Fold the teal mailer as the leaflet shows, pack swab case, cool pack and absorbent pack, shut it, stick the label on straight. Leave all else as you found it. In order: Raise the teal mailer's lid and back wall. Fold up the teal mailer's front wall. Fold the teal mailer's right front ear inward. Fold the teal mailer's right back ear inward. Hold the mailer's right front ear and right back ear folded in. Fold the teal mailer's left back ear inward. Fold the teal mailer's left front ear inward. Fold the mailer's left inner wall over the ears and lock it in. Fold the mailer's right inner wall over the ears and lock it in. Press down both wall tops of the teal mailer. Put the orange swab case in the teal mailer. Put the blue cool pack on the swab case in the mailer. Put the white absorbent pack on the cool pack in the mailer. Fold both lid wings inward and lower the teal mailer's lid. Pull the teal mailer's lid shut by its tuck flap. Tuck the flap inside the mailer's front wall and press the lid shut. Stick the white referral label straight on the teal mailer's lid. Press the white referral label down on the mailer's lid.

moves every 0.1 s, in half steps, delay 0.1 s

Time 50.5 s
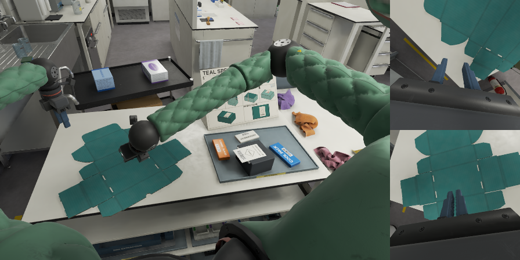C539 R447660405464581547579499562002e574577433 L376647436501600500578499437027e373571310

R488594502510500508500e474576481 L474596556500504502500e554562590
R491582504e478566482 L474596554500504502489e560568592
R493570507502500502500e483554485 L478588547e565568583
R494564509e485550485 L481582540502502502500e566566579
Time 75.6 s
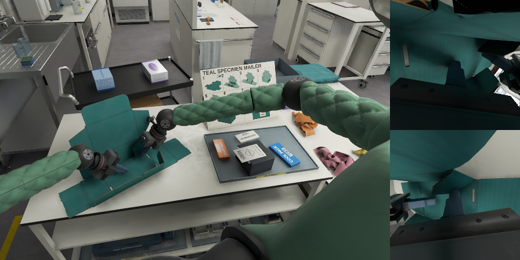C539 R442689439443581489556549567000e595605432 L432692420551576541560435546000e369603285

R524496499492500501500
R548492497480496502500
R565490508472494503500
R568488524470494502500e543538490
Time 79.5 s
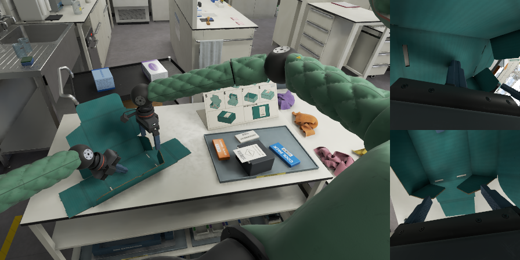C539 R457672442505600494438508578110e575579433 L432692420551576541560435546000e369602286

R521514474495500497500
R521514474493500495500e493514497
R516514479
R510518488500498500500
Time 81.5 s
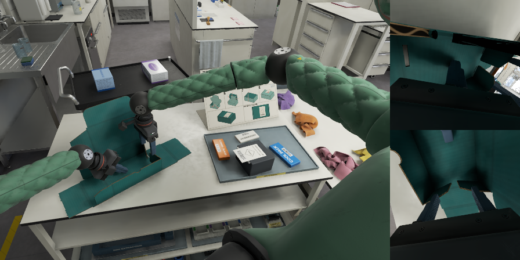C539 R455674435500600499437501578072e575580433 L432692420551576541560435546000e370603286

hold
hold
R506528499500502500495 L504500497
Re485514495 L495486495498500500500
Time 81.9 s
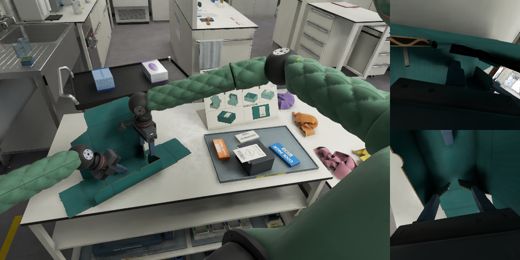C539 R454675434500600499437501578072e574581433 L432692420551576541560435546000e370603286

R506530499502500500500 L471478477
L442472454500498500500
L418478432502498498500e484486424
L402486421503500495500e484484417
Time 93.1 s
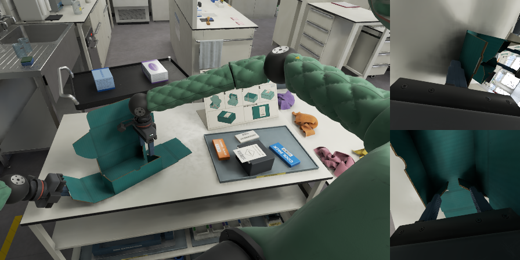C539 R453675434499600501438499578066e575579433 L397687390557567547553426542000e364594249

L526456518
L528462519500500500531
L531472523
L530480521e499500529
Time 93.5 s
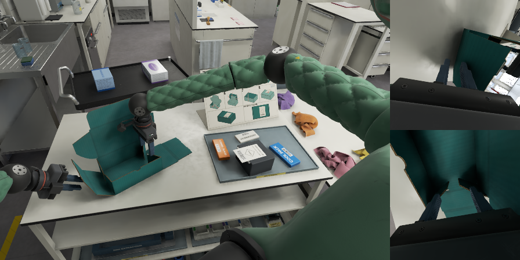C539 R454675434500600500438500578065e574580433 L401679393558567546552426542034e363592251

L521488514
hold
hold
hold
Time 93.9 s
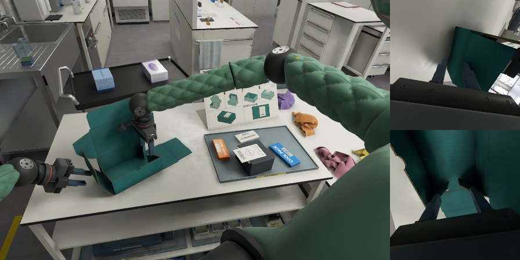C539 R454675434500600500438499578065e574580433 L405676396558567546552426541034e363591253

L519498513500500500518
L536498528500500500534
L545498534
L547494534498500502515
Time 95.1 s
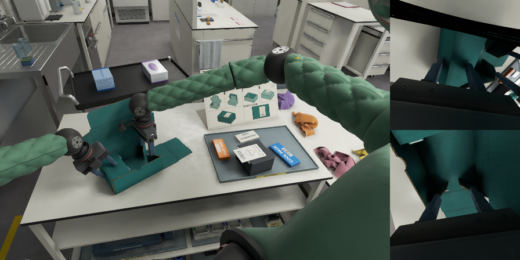C539 R454675435500600501438499578066e575580433 L421679408530592524572461558051e365584281

L497544496469500540500
L497546496475500531497e529500588
L497544494482500524500
L497534494487500517463
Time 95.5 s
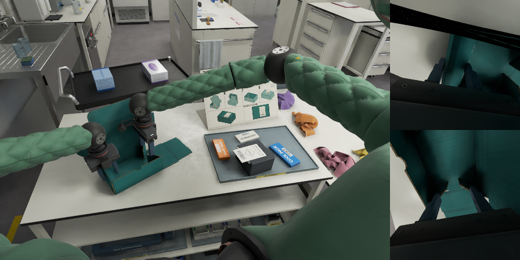C539 R454675435499600501438499578065e574580433 L421687408505600504578493562044e369580299

L497520493
L497508494
L495508493500500500500
L495506493500500500500
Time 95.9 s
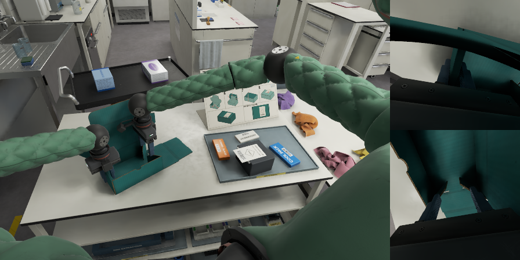C539 R453675434500600501438499578066e574579433 L419690406501600501578499562016e371580302

L499506496504500497500
L497504494505500493500
L495504493503500495500
L495504493502500498500
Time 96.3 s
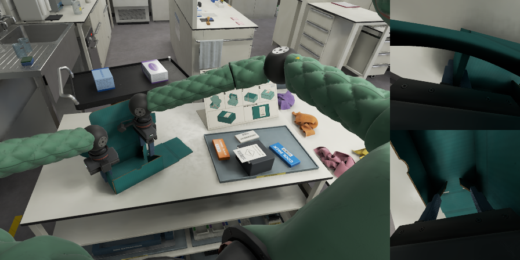C539 R454676434499600500438499578066e574580433 L418690406501600501578498562009e370581301

L495504493500500500500
L495504493498500500500
hold
L495504493500500500500
hold
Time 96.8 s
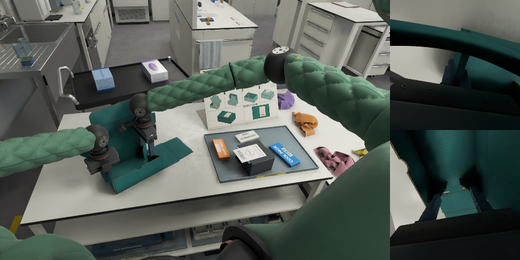C539 R454676434499600501438499578066e574580433 L418690406500600500578500562009e370580302

hold
L492508491
L492510491
L492516491
L492522491
L492526491
L492528491
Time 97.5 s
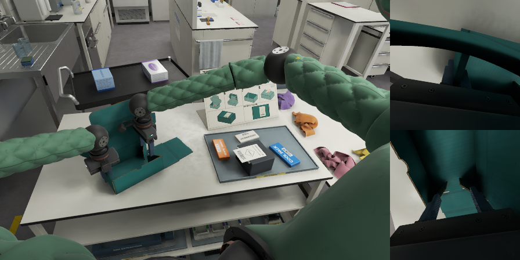C539 R454676434499600501438499578066e574580433 L418690406500600500578500562009e370581302

hold
hold
hold
hold
R508504499 L494512491
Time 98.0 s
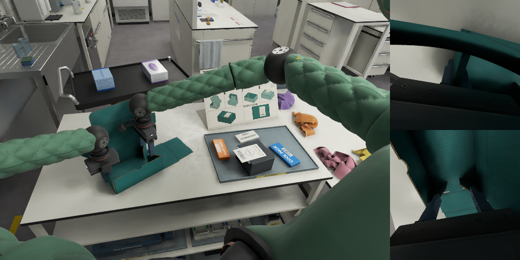C539 R454676434500600501438499578066e573580433 L418691406500600501578500562009e370581302

R513484502498504498485 L494502491
R538466517500520498500 L494500491
R565454532500538500471
R581458542500550502500e568482516
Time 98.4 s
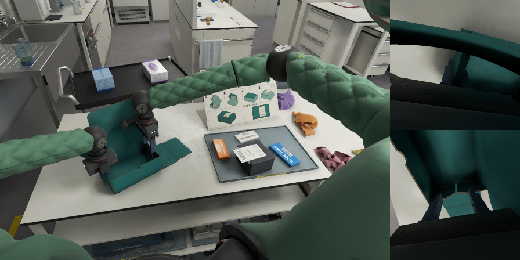C539 R458672437501600500445500584046e577578434 L417691406500600501578500562009e370581300

R582474546500554500492e559490511 Le507506517
R567494544500556500500e544504506 L505500495
R558514546500558500492e535518504
R549524544500556500500e527524501
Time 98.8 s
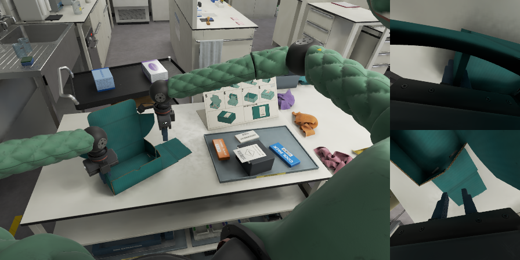C539 R474669448500600500486500599022e595574437 L417691405500600501578500563009e370581300

R549524546500558500492e527524501
R549520544500556500500e522520500
R553522545500554500494e522524500
R551518545500554500500e518522499
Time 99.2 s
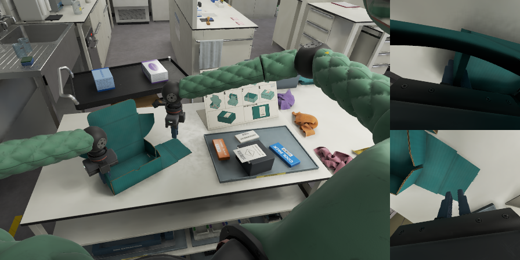C539 R483673456500600500522500597006e601577437 L417691405500600500578500562009e370581300

R551526543500556500494e518526499
R544534539500554500500e510528498
R541550533500550500500
R522558518500536500500
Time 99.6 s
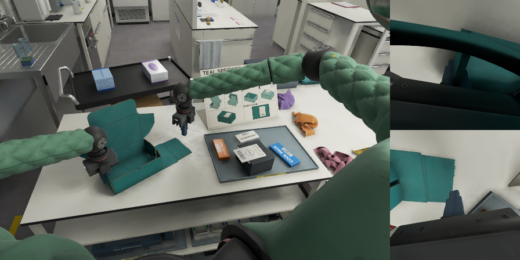C539 R492680465500600500558500581000e608579437 L417691405500600500578500562009e370581300

R509560502502522500500
R501542496
hold
hold
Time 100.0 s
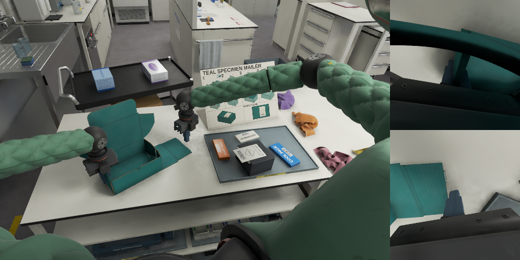C539 R494690466500600500569500572000e608586437 L417691405500600501578500562009e370581300

hold
R502510498
R497520496
R497518494
R497508496
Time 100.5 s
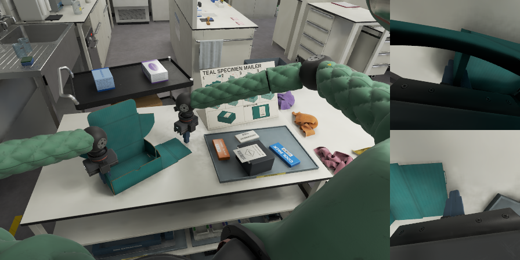C539 R493693466500600500569500573000e607587436 L417691405500600500578500562009e370581300

R497502494
R495498493
R494498491
R495498493
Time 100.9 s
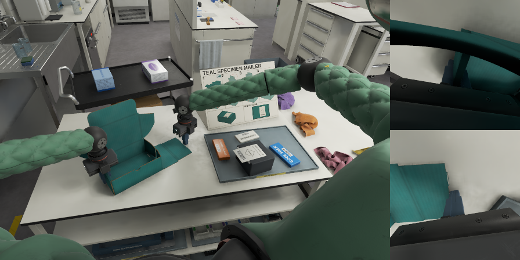C539 R492694465500600500569499573000e606588436 L417691405500600501578500562009e370581300

Re479504498
hold
hold
hold
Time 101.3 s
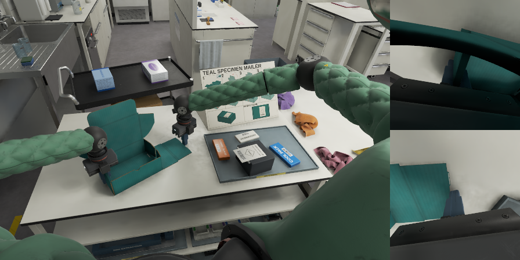C539 R492694465501600501569499572000e605587436 L417691405500600500578500562009e370581300

R497492494505498507500
R497488494515498515500
R497488494531500527500
R497488494541500535500
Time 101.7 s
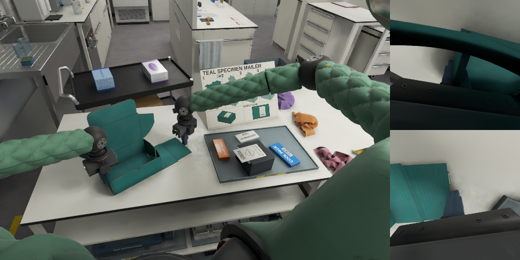C539 R492693465497600506569498573000e608587436 L417691405500600500578500562009e370580300

R497486493547502542500
R494486491541508545500
R494486489514526550500e562554484
R493484487479538553500e557558481
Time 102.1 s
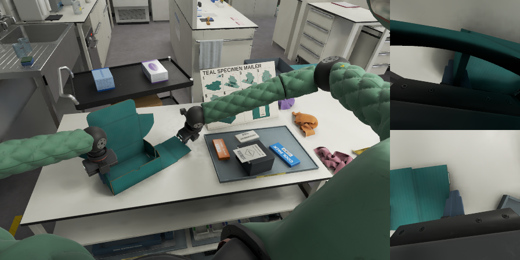C539 R491691465472589536572495569000e622589435 L416691405499600500578500562009e370580300

R492478487463528550500e556548481
R489474486462510546500e548532485
R483464483468496537500e527508493
R478462480471490528500e506492501
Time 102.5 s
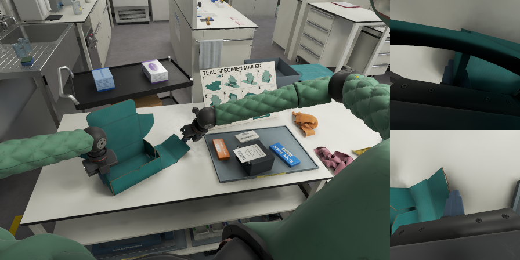C539 R490687463450582527580532552000e635597432 L416691405499600500578500562009e370580300

R473464477469484518500e492502501
R471472475465480511500e483536495
R469490473461474507500e469580486
R470516471456468506500
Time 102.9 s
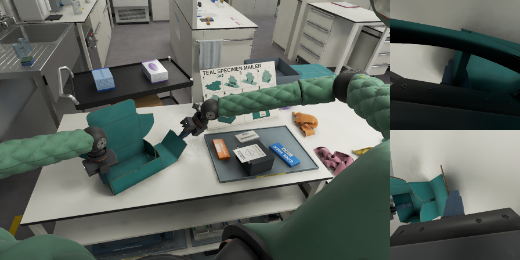C539 R485681459438578503569553549000e637598431 L417691405499600500578500563009e370580300

R472534473454464507500
R471538475458466504500
R476526478466474502500
R484496481480484502500
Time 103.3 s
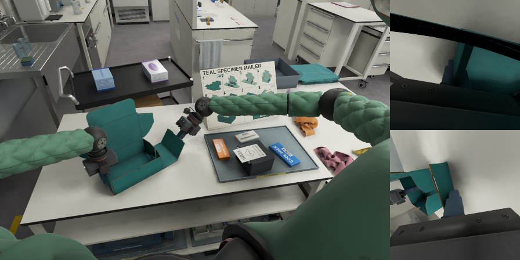C539 R479686455439571465556570545000e627615428 L417691405499600500578500563009e370580300

R486472482490490500500
R484460481
R477458478500500500514
R476462478e473488507
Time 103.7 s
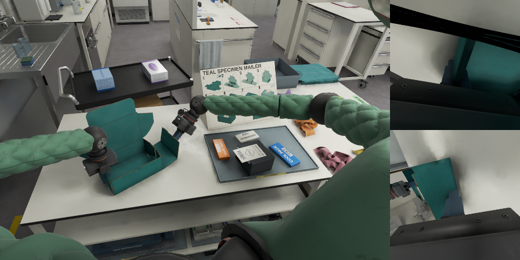C539 R476683452442567453552574542000e621617428 L417691405499600500578500563009e370580300

R476468478500500500534
R473476475
R479488477
R490494488
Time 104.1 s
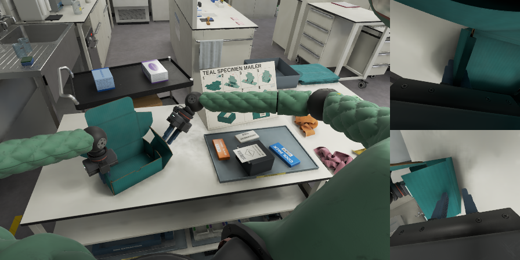C539 R470677448442567453552574542034e619614429 L417691405500600500578500562009e370580300

hold
hold
hold
R490498488500500500518
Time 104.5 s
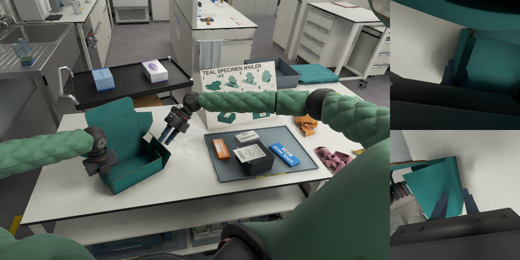C539 R469676446442567453552575542034e618614429 L417691405500600500578500562009e370580300

R475498476500500500534
R465498468
R461496465504500497523e454498503
R453490456507500493500e443480509
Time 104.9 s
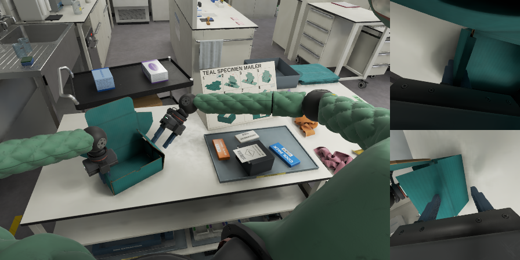C539 R463676442442566453552575541073e615615429 L417691405500600500578500562009e370580300

R448486453512500488500
R458494461516500479500
R477506478523500471487
R494516491531500462500
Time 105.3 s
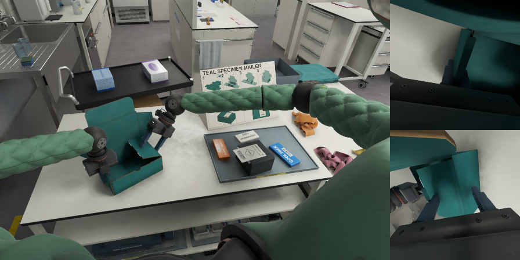C539 R454675434450576460560564547073e605607432 L417691405500600500578500562009e370580300

R502522498540500452477e398414511
R504528499541500449500e387416503
R502534500538498454495e387436493
R504544501531500462500
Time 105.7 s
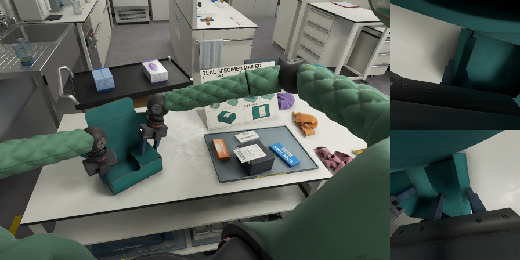C539 R454680434479596483575527560047e589589435 L416691405499600500578500563009e370580300

R504548501523500471497
R507544503516500479500
R509540502510500486490
R511522502505500493463
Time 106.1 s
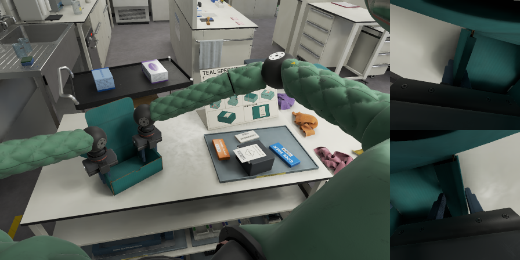C539 R455689435499600499578502562037e574584432 L416691405500600500578500563009e370581300

R508510500
R508506500498500502500
R511506502498500502500
R508504500498500502500
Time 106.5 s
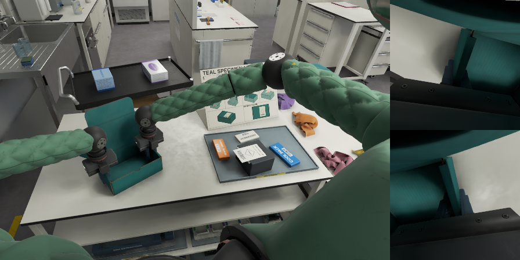C539 R457690437499600499578502562009e575584433 L416691405500600500578500563009e370581300

R504504497497500505500
R504504497497500505500
R504504499498500502500
R504504499500500500500e487508494
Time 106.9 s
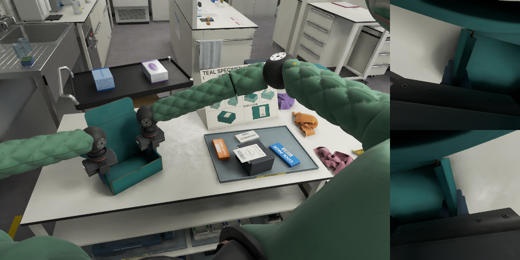C539 R457690437499600499578501562009e575584433 L416691405500600500578500563009e370581300

R504504499502500500500
hold
hold
R506506499
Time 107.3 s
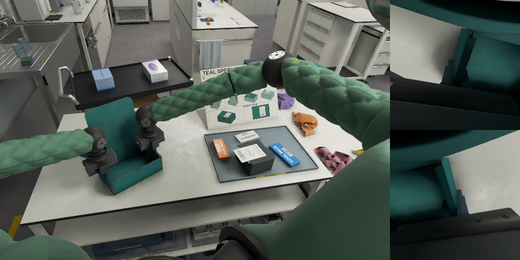C539 R458690437500600500578500562009e574583432 L416691405500600500578500562009e370580300

R506510499
R506516499
R504522499
R504526499
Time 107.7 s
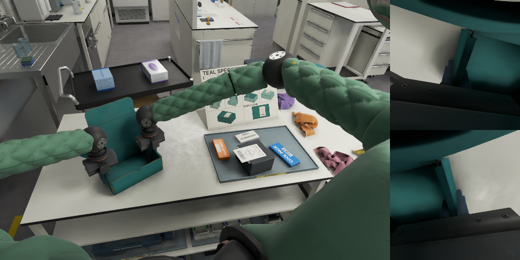C539 R458690437500600500578500562009e574583433 L417691405500600500578500562009e370580301

R506526499500500500500
R506526499
hold
hold
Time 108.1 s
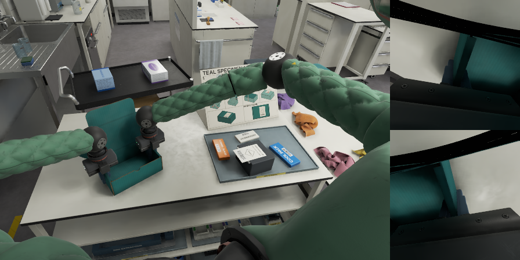C539 R458691437500600500578500562009e574584432 L417691405500600500578500562009e370581301

hold
R506510499 L504496497500500500515
R506502499498500500515 L503494495
R508496499
R508494500 L503488495
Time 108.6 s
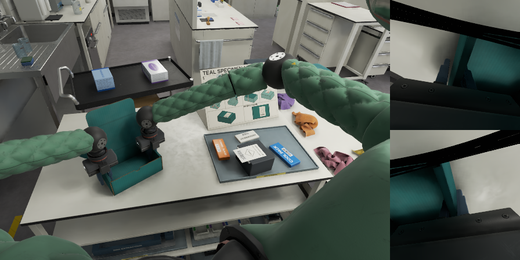C539 R458691438500600500578500562017e574584432 L417691405500600500578500562024e370581300

L503452495
R504486497 L503416495e495468493
R503454495e490484500 L502400498e497462493
R504418497e496462503 L502408498e498468498
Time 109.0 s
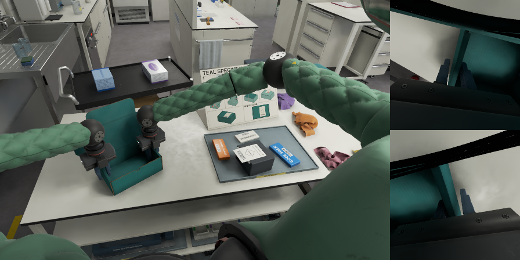C539 R458690438500600500578500562024e575583433 L417680404500600500578500562024e368577298

R502400500e501456504 L495444495
R504414501e500466502 L489488486
R510446508e502486502 L488512490
R516486511e500506500 L495516497
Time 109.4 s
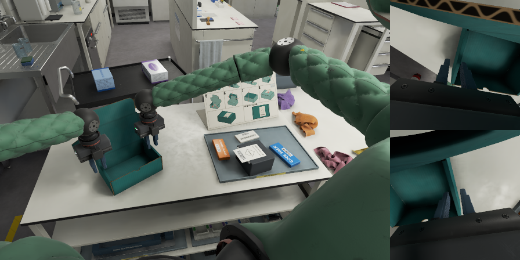C539 R459671438500600500578500562024e578573434 L415671402500600500578500562024e367572294

R516512507 L502520500
R507514505 L504512499
R504520499 L504518497500500500500
R502516498 L503520495
